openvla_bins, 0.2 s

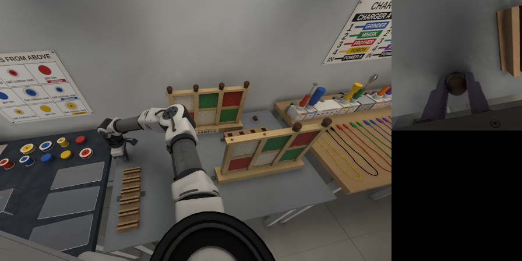R -368 140 832, 0 67 74, 20 72 -66, 26. Base. Head 14 48. Camera 1454, 0 -67 -74

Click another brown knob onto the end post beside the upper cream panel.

133 120 118 128 128 128 1 128 128 128 128 128
